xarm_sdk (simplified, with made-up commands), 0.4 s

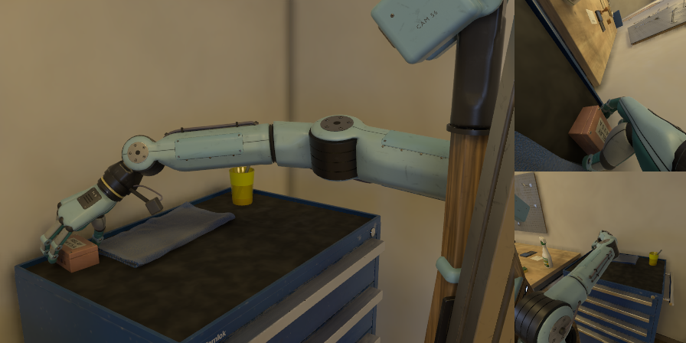R 616 749 30, 35 34 -87, -63 78 6, 78, tips 15 0 125, 23 93 125, 7 93 125, -10 41 66, -22 39 60. Camera -412 508 449, 96 -12 -26, -13 -99 -1
arm.set_servo_cartesian([615.6, 749.2, 29.9, 176.2, 28.9, -143.0])
arm.set_gripper_position(692)
arm.move_thumb(14.9, 0.1, 124.5)
arm.move_index(23.4, 93.4, 125.0)
arm.move_middle(6.6, 93.2, 125.3)
arm.move_ring(-9.6, 40.5, 65.6)
arm.move_little(-21.6, 39.2, 59.9)

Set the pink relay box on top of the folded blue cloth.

arm.set_servo_cartesian([615.4, 749.3, 30.0, 176.2, 28.9, -143.0])
arm.set_gripper_position(533)
arm.move_thumb(14.9, 9.6, 124.5)
arm.move_index(23.3, 81.4, 125.0)
arm.move_middle(6.6, 82.5, 125.3)
arm.move_ring(-9.7, 40.5, 65.8)
arm.move_little(-21.4, 38.8, 59.2)
